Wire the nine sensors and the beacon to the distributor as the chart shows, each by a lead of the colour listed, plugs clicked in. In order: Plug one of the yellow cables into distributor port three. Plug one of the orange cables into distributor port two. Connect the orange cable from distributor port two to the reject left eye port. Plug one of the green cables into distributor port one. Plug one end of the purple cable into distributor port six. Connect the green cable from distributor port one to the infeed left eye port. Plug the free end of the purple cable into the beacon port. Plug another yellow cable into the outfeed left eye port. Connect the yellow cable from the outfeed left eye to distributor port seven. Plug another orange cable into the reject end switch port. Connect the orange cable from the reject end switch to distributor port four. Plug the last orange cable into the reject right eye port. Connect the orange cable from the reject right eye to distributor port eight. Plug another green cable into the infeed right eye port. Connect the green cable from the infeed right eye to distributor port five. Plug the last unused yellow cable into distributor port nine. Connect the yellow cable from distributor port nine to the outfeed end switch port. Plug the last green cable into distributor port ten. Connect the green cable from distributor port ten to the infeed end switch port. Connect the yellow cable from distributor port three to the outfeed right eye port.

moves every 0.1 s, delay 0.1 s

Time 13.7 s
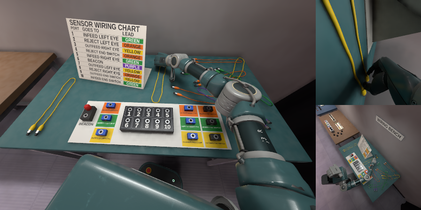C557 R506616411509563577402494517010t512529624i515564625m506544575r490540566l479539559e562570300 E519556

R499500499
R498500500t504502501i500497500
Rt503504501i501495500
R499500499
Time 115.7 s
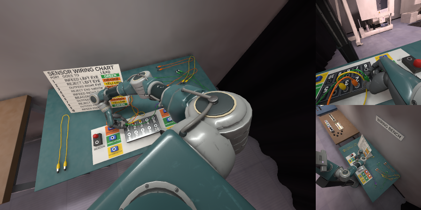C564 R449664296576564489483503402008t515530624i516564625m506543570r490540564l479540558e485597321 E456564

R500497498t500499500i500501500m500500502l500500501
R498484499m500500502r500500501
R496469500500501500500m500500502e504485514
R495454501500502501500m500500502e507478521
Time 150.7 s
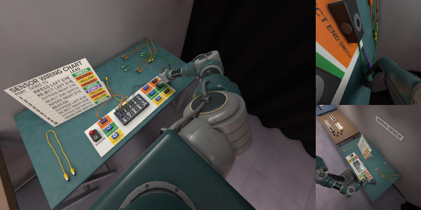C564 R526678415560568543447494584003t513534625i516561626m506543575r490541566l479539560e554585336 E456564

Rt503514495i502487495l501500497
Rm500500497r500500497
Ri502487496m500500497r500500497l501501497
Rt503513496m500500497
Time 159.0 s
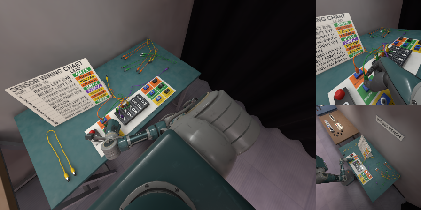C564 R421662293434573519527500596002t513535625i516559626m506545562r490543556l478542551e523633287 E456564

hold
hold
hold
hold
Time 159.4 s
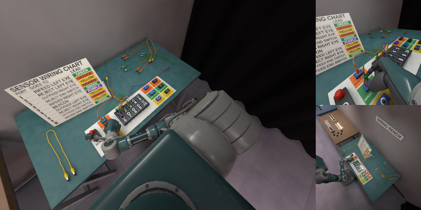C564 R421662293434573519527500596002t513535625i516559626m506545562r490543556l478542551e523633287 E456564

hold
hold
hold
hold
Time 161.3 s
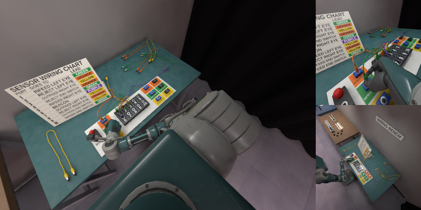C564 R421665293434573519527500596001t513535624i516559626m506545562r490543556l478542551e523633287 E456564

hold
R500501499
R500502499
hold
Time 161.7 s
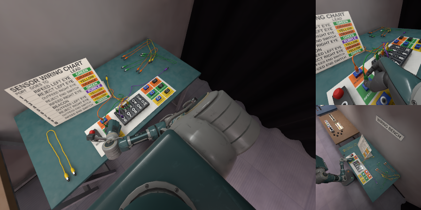C564 R421665293434573519527500596001t513535624i516559626m506545562r490543556l478542551e523633287 E456564

Rt501515495i502484494
Rt502517494i503481492
Rt502520493i503479491
R500501498t503526489i505474487
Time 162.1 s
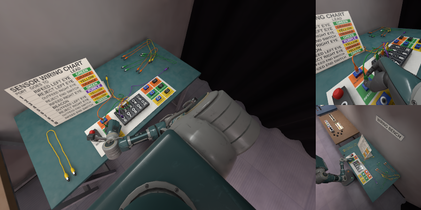C564 R421665293434573519527500596001t513535624i516559625m506545562r490543556l478542551e523633287 E456564

R501501498t504532485i506469483
R502501497
R501502498i506469483
R500504498t504532485
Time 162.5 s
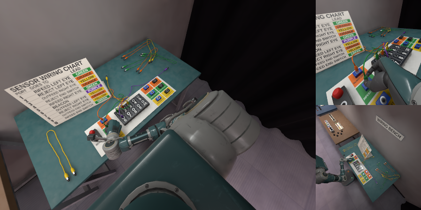C564 R421665293434573519527500596001t513536624i517558625m506545562r490543556l478542551e523633286 E456564

R500506499
R500507498
R500507498
R500508498
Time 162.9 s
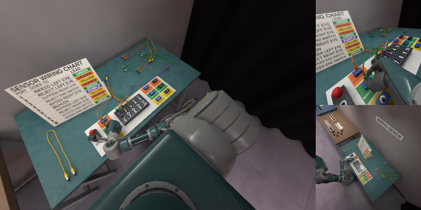C564 R421666293434573519527500596000t513536624i517558625m506545562r490543556l478542551e523633286 E456564

R500509498
R500509498
hold
hold
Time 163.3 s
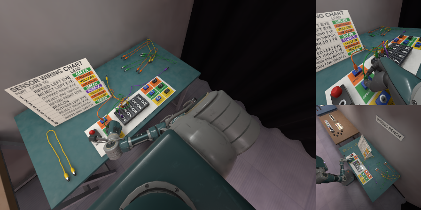C564 R421667293434572519527500596000t513536624i517558625m506545562r490543556l478542551e523633286 E456564

R500504499
R500501499
R500499499
R500497499e498499503
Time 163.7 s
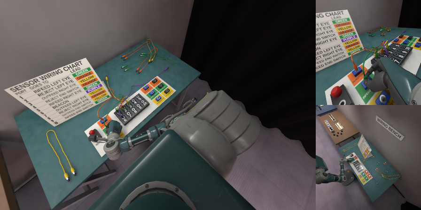C564 R421667293434573519527500596000t513536624i517558625m506545562r490543556l478542551e523633286 E456564

R500496499
R500496499
hold
Rt507532485
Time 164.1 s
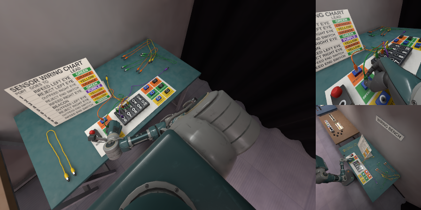C564 R422667292435573518527500596000t512536624i517558625m506545562r490543556l478542551e524633286 E456564

hold
hold
R501499499
R501500499t505525490i504476489
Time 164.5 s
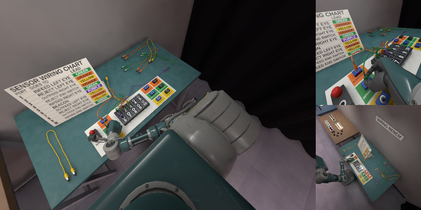C564 R422667292434573518527500596000t512536624i517558625m506545562r490543556l478542551e524633286 E456564

Rt501509497i501491497
R500498499t500499500i500501500
Rt500499500
Rt500499500i500501500
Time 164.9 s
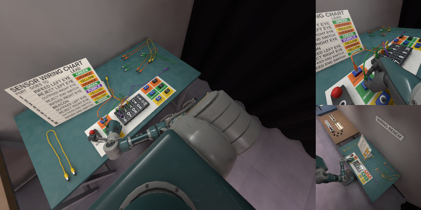C564 R421667293434573519527500596003t511534624i516560626m506545562r490543556l478542551e523633286 E456564

Rt501498500i500502500
Rt501494500i500505500m500500502r500499501l500499501
Rt502494500i499506500r500499502l500500503
Rt502496500i499504500m500499507r500498506l500499504
R501501498t502499500i499501500m500497506r500499504l501497504
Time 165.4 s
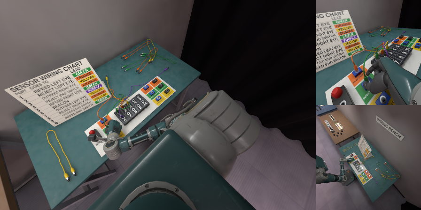C564 R421666293434573519527500596011t512529625i516564625m506545564r490542557l478541552e523633286 E456564

Rm500499507r500499507l501498505
R501501498m500500505r500499505
hold
Rr500500502l501500502
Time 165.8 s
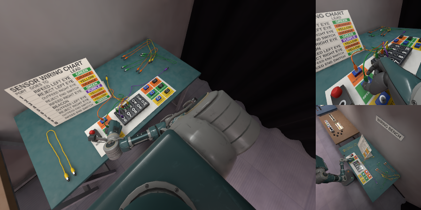C564 R421667293434573519527500596011t514528625i515566626m506543572r490541564l478539558e523633286 E456564

R500500499m500500502r500500501
R505493499500500499500
R513479498500499498500
R519465503499496496500e514496516
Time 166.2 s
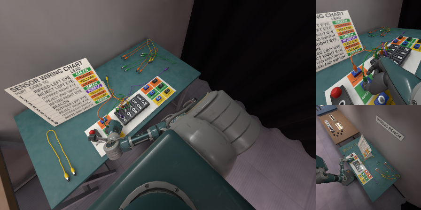C564 R423664292435574518527500596011t514528625i515566626m506543574r490540566l479539560e524633286 E456564

R520453512499492492500e511491528
R517450526500488487500e506485538
R513455539501485482500e502479546
R514465548503483479500e504474550
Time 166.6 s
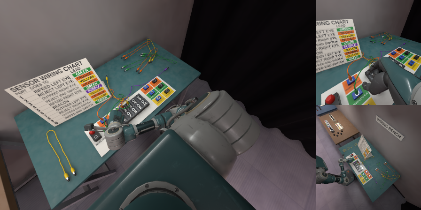C564 R431646300445583509513498599011t514528625i515566626m506543575r490540566l479539560e529630297 E456564

R518477552506482478500e512470549
R523489552509483479500e522467544
R528498551511485481500e531466537
R532505550512486483500e537466529
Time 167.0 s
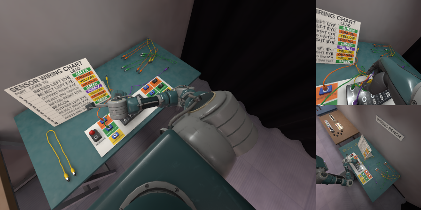C564 R442638323472596507485488598011t514528625i515566626m506543575r490540566l479539560e534617317 E456564

R533510548513486484500e540466522
R534512547513487486500e540466517
R535513546513488487500e539467512
R536514545512489487500e536468508
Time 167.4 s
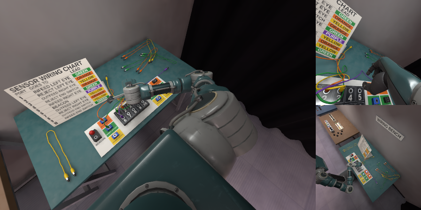C564 R457643345492597522462477589011t514528625i515566626m506543575r490540566l479539560e550602328 E456564

R536514545511490487500e532470505
R537514545510490488500e528472503
R537513545509491488500e524474502
R538512545508493487500e518477501
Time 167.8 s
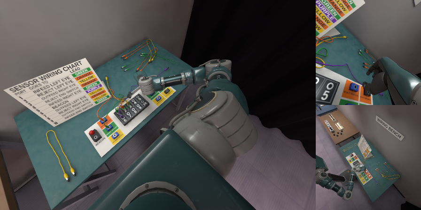C564 R474649366506593537443473578011t514528625i515566626m506543575r490540566l479539560e564589330 E456564

R537510546508495487500e513481501
R537509546506497487500
R537508547505499486500
R537507547504500486500
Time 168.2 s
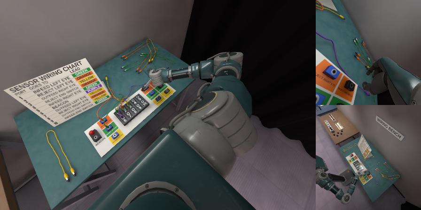C564 R491654388522586546433478571011t514528625i515566626m506543575r490540566l479539560e570581331 E456564

R537508547503502485500
R536509547503504485500
R534510545503505486500
R530513540502506487500e481509506
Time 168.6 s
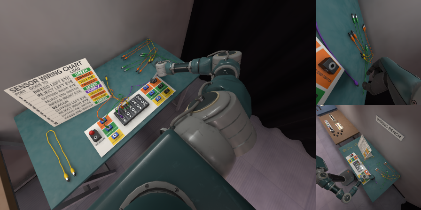C564 R508658409542577549432490573011t514528625i515566626m506543575r490540566l479539560e568580332 E456564

R525517533501506489500
R517519523501505492500
R510520512500503495500
R504515504500502498500
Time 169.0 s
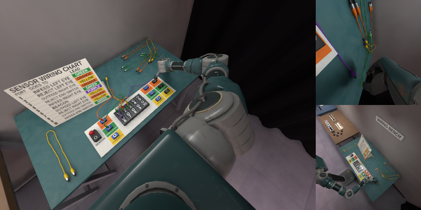C564 R518665422556569545437500578011t514528625i515566626m506543575r490540566l479539560e560586334 E456564

R501507499
R500501498501500500500
hold
hold
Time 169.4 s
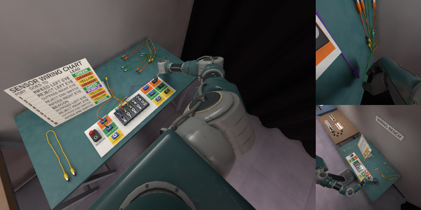C564 R519668424557568545438500579011t514528625i515566626m506543575r490540566l479539560e556589334 E456564

hold
hold
R499498498
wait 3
R497511497503497502500
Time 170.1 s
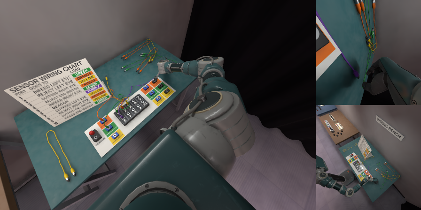C564 R519668423557568545438500579011t514528625i515566626m506543575r490540566l479539560e556589334 E456564

R495523496505495504500
R495526495503496503500
R498519497502498501500
R499510498
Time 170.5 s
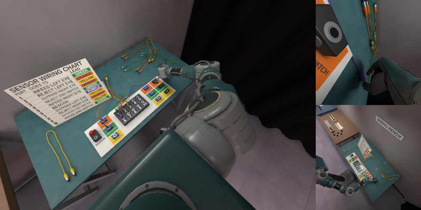C564 R517676423553568551435494575011t514528625i515566626m506543575r490540566l479539560e554594332 E456564

hold
Rt503500500
hold
Rt503503500i500497500
Rt502505500i500495500
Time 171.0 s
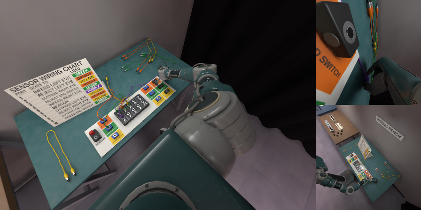C564 R517678423552568552434494575011t512528624i515566626m506543575r490540566l479539560e553596331 E456564

Ri500495500
Rt503505500i501494500
Rt503505500i501494500
Rt503505500i501493500
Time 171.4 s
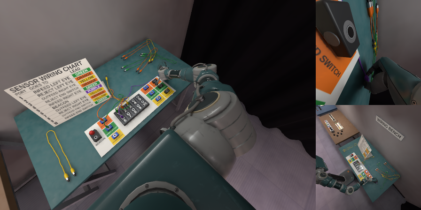C564 R517678423552568552434494575005t512532624i515561626m506543575r490540566l479539560e553596331 E456564

Rt503503499i501495498
Rt503507497i502491496m500500498r500500498l500500498
Rt503512496i502487495m500500497r500500497l500500497
Rt503514496i502487495m500500497
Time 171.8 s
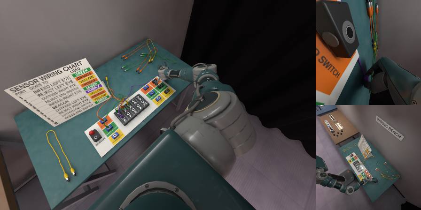C564 R517678423552568552434493575003t513533624i516559626m506543574r490540566l479539559e553596331 E456564

Rm500500497r500500497l501500497
Rm500500497r500500497
Rt503512497m500500497l501501498
Rm500500497r500500497l500501498
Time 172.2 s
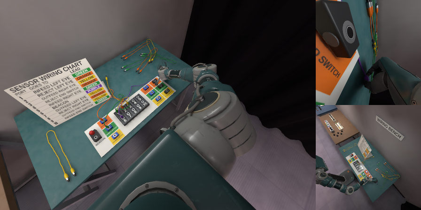C564 R517678423552568552434493575002t513534624i516558625m506543570r490540562l479539556e553596331 E456564

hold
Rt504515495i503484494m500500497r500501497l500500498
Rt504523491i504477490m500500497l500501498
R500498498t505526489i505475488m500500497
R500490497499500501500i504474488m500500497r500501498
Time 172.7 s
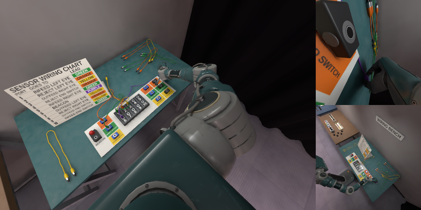C564 R517678423552568552434493575001t513534624i517558625m506544566r490541558l479540553e553596331 E456564

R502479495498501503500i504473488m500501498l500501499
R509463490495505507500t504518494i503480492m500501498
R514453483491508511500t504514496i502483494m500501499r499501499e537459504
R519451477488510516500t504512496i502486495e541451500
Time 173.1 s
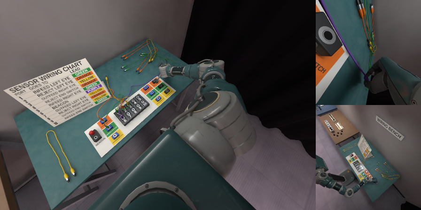C564 R519670421550572548437493577001t512535624i516558626m507544563r490542556l478542551e561589331 E456564

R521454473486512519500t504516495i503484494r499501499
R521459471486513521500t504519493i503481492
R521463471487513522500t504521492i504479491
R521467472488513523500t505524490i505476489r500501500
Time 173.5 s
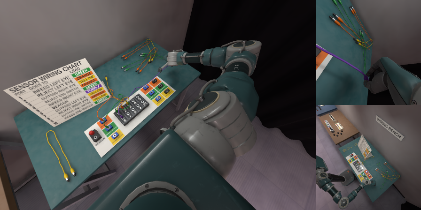C564 R526651409534591525453493588002t513534624i516558626m507545563r489542556l478542551e577567330 E456564

R520470473488513523500t505526489i505474488
R518472473489513524500
R516474474491513525500
R513476476492513525500
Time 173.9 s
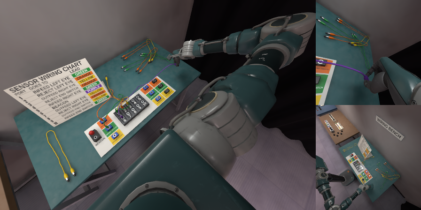C564 R533639397504600506473495596001t513535624i516558626m507545563r490543556l478542551e588545322 E456564

R508479479493512525500
R500483484495511523500
R494488489496510521500t506522492i504477490
R486493495498508517500t505514496i502484494
